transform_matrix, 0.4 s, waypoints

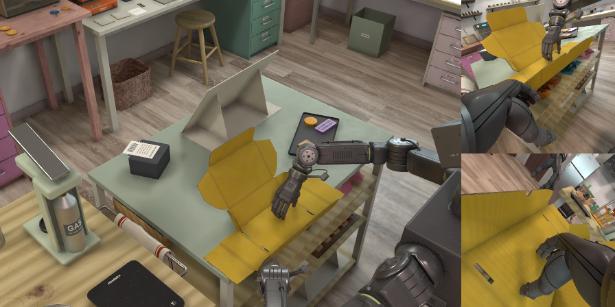R 558 -65 816, 6 -2 -100, -8 100 -2, 59, tips 13 3 105, 18 75 105, 3 75 105, -10 76 102, -23 78 91. L 392 182 840, -16 -40 -90, -92 40 -2, 60, tips 13 -3 104, 18 -75 105, 3 -76 105, -10 -76 102, -23 -76 91. Base. Camera -111 968 2027, 52 -58 -62, -74 -68 1
right matrix: -0.995 -0.083 0.058 0.558 -0.085 0.996 -0.020 -0.065 -0.056 -0.025 -0.998 0.816; gripper: 0.059; thumb: 0.013 0.003 0.105; index: 0.018 0.075 0.105; middle: 0.003 0.075 0.105; ring: -0.010 0.076 0.102; little: -0.023 0.078 0.091
left matrix: -0.365 -0.918 -0.155 0.392 -0.826 0.396 -0.402 0.182 0.430 -0.019 -0.903 0.840; gripper: 0.060; thumb: 0.013 -0.003 0.104; index: 0.018 -0.075 0.105; middle: 0.003 -0.076 0.105; ring: -0.010 -0.076 0.102; little: -0.023 -0.076 0.091
base: 0.000 0.000 0.000

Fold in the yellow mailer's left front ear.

right matrix: -0.995 -0.078 0.054 0.559 -0.081 0.996 -0.046 -0.068 -0.050 -0.050 -0.997 0.808; gripper: 0.057; thumb: 0.014 0.003 0.105; index: 0.018 0.070 0.106; middle: 0.003 0.076 0.105; little: -0.023 0.078 0.090
left matrix: -0.336 -0.937 -0.098 0.434 -0.871 0.349 -0.347 0.180 0.359 -0.031 -0.933 0.840; gripper: 0.059; ring: -0.010 -0.077 0.102; little: -0.023 -0.077 0.091
